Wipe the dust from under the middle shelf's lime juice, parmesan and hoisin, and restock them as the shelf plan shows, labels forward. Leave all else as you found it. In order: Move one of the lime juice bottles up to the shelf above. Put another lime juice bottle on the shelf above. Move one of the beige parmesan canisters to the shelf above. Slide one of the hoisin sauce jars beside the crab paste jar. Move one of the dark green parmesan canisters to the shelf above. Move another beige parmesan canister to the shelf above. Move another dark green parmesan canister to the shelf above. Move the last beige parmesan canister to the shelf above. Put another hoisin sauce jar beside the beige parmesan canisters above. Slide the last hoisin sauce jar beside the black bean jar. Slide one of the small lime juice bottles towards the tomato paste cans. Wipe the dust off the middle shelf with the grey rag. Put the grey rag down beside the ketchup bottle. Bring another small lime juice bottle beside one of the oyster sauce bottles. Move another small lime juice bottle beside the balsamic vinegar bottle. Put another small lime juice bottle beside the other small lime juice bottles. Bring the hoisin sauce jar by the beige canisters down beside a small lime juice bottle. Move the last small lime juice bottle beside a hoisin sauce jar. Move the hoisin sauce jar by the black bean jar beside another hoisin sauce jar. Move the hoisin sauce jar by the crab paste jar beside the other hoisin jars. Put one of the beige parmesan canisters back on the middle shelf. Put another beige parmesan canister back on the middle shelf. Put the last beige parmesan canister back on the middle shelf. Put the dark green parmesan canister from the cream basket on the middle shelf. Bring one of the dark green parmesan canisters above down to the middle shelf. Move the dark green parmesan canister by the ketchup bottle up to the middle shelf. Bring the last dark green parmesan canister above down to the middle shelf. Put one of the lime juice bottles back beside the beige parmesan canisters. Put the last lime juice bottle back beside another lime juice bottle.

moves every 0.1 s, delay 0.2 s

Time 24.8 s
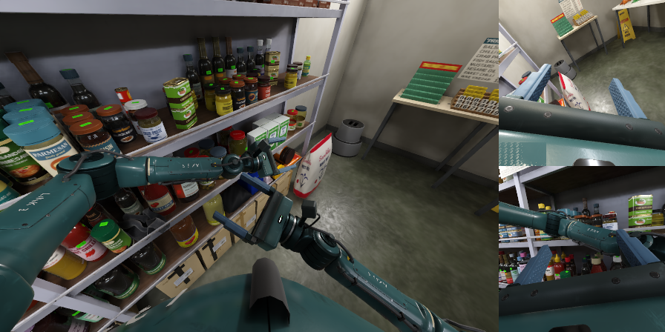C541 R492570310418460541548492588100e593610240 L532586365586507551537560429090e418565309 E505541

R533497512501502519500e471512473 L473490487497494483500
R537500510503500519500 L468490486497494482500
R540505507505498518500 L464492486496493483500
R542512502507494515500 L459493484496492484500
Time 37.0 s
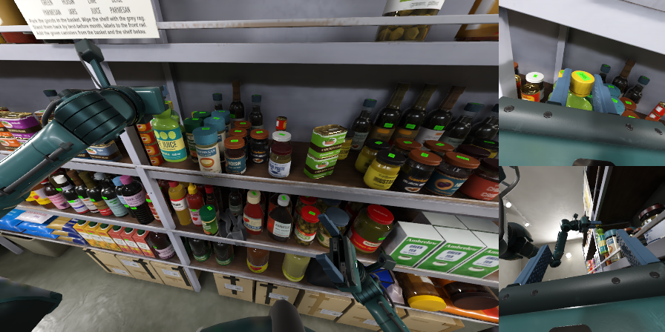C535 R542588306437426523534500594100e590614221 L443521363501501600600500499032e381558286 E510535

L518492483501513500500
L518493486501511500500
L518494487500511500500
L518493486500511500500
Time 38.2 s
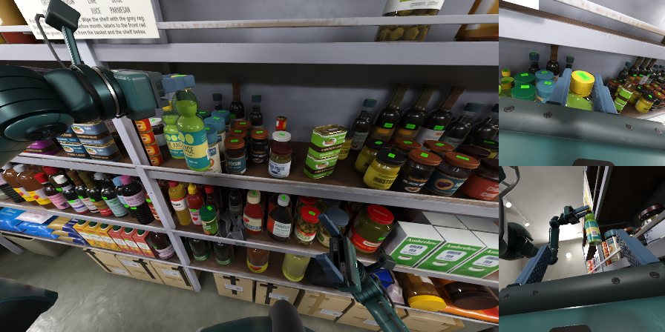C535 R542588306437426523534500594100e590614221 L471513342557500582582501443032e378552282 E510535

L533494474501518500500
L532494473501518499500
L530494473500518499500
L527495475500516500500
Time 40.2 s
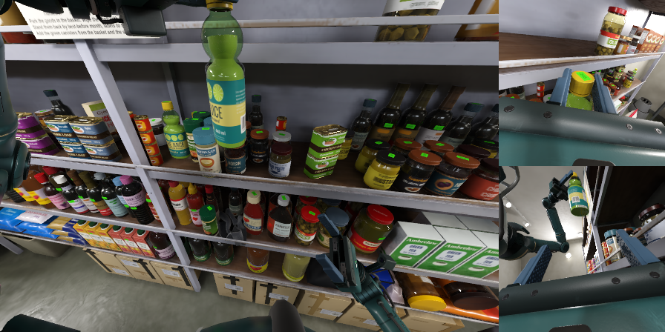C535 R542588306437426523534500594100e589614221 L492481327573501568568500427032e399532305 E510535

L488449509500484499500
L488448511501484499500
L488449512501485499500
L488453514501485500500
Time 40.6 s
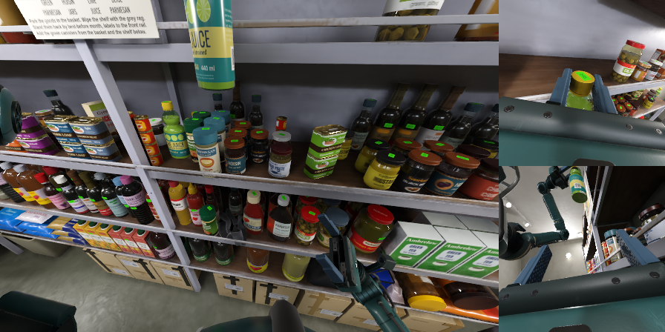C535 R542588306437426523534500594100e589614221 L486458332554501584584500446032e409513305 E510535

L489458516501485500500
L492468518501487499500
L494477520501489499500
L494484527501489499500
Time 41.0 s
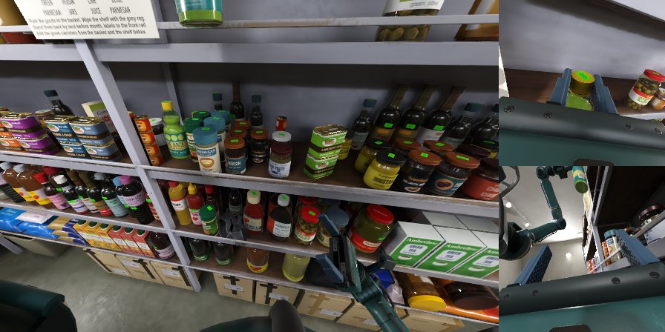C535 R542588306437426523534500594100e589614221 L481441339535501594594500465032e417499301 E510535

L494489533501489500500
L494496537501489500500
L494502538501489500500
L495506535500490500500
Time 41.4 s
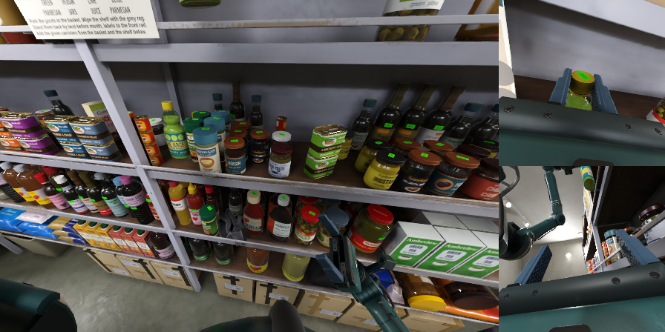C535 R542588306437426523534500594100e589614221 L478436353518500598598499482032e423496301 E510535

L494509530500492499500
L493512530501493499500
L492515534500493500500
L491514537500493500500
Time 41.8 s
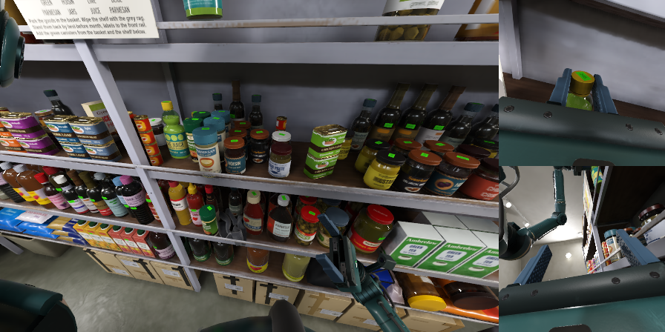C535 R542588306437426523534500594100e589614221 L476441368505500600600499495032e426498304 E510535

L492512538501494500500
L492508535501495500500
L492504531500497500500
L494501526500498500500
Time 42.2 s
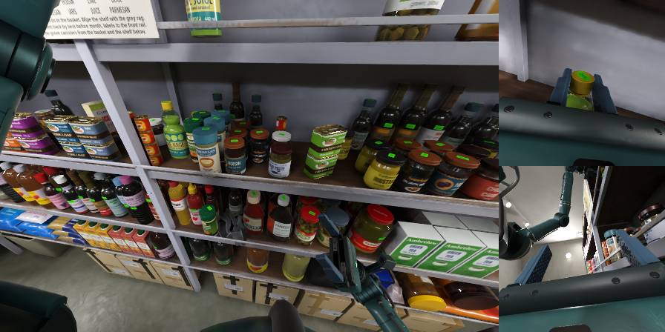C535 R542588306437426523534500594100e590614221 L471447387495500600600499505032e429502307 E510535

L495500523501498500500
L496499522501498500500
L496499522
L497498519500499500500
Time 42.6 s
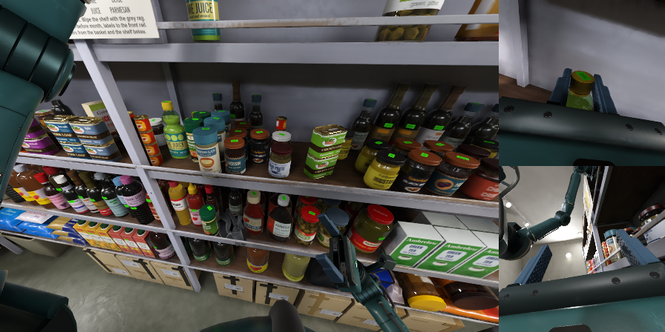C535 R542588306437426523534500594100e590614221 L469447396492500600600499508032e434502308 E510535

L497499515
L499502507
L500505502
L499504500
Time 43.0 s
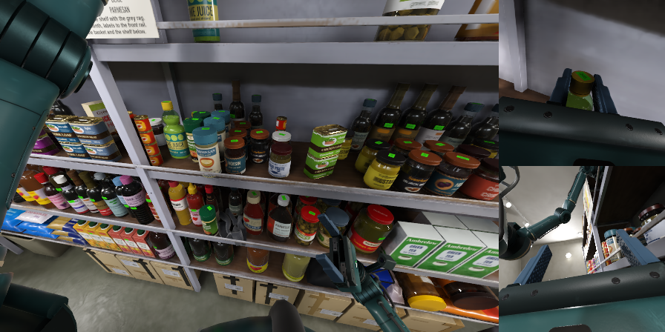C535 R542588306437426523534500594100e589614221 L468448403491500600600499509032e439501309 E510535

L499502500500499500524
hold
L500502501500500500500
hold
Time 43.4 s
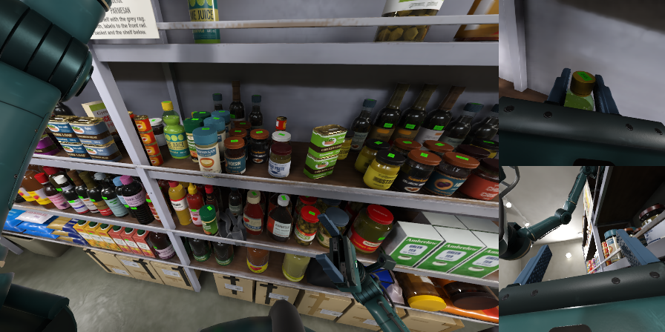C535 R542588306437426523534500594100e589614221 L468449404490500600600499510044e438502309 E510535

hold
hold
hold
hold
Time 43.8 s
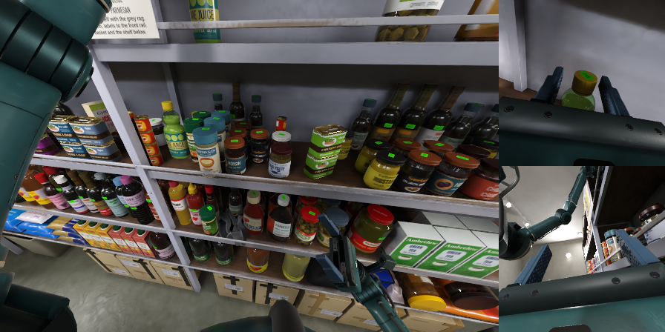C535 R542588306437426523534500594100e589614221 L468449404491500600600499509056e438502309 E510535

L501499491
L503498481
L504501472500499500500
L505505467
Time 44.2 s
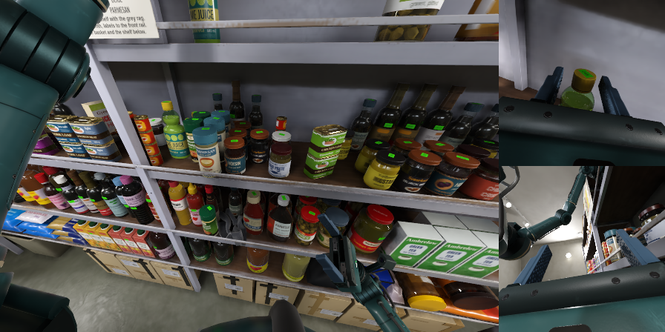C535 R542588306437426523534500594100e589614221 L468449400491500600600499509056e435503309 E510535

L505510465
L504515463500500500500
L503518462
L502520463
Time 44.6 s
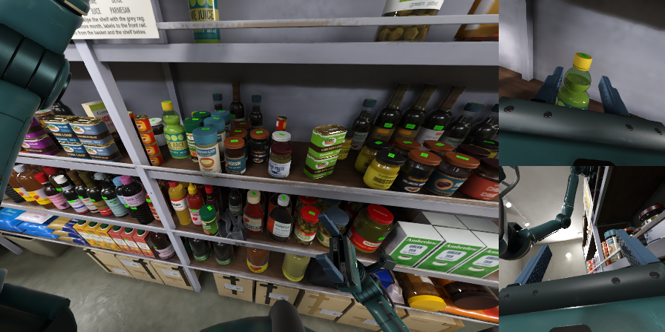C535 R542588306437426523534500594100e590614221 L471453384490499599599499510056e426506309 E510535

L500524461e478507496
L498527459500501501500
L494528460
L492529464499501500500
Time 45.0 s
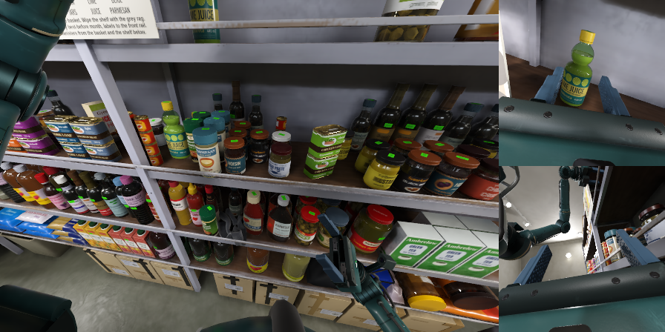C535 R542588306437426523534500594100e589614221 L471463366491498600600500509056e416510308 E510535

L491526470
L490524476
L487525479499501500500
L485527482
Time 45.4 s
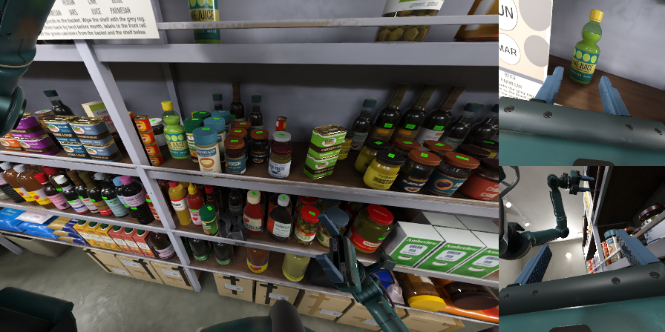C535 R542588306437426523534500594100e589614221 L467474352492498600600500508056e408514306 E510535

L483527486499501500500
L483528490
L484527495
L484526500499500500500
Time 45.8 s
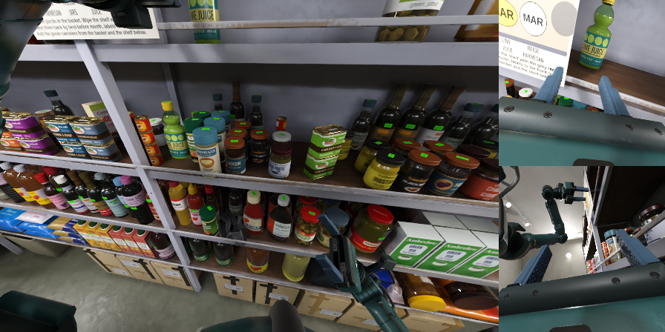C535 R542588306437426523534500594100e590614221 L459488345494499600600500506056e398522302 E510535

L484526505
L485525510
L484527516
L482529521
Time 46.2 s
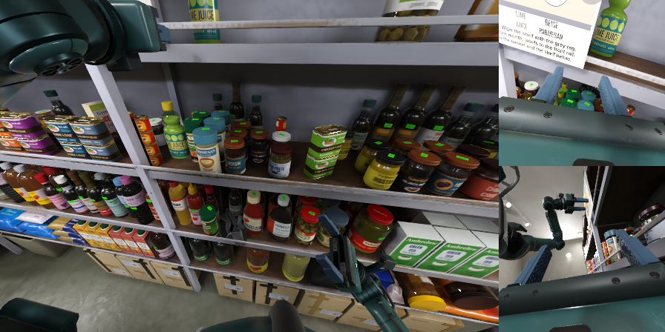C535 R542588306437426523534500594100e590614221 L453498347494499600600500506056e389531296 E510535

L483527523
L485525523
L486525527
L485526532499500500500
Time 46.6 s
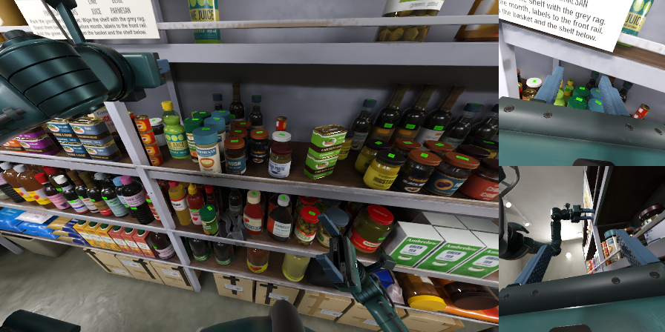C535 R542588306437426523534500594100e590614221 L446510357494499600600500506056e381539288 E510535

L483528536
L482529538500499500500
L483528539
L485527539
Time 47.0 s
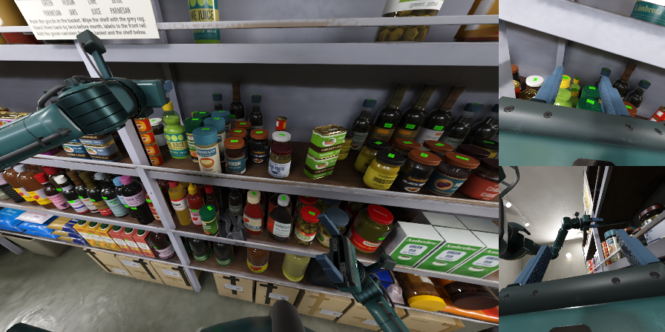C535 R542588306437426523534500594100e590614221 L438522373493500600600500507056e379544284 E510535

L488522532
L491516524
L496508512
L499502503
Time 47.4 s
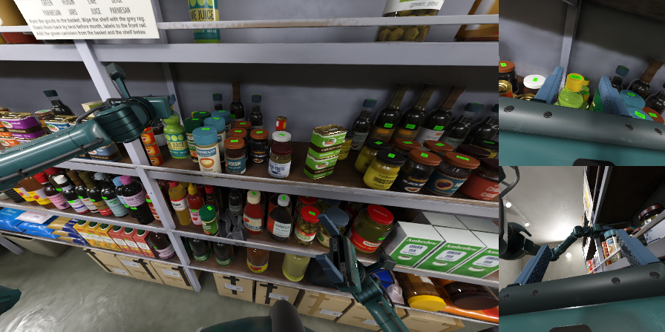C535 R542588306437426523534500594100e590614221 L432532387493500600600501507056e380547285 E510535

L500500500
hold
L500501502
L499505508500499499500e503497505
L498511515e506501508
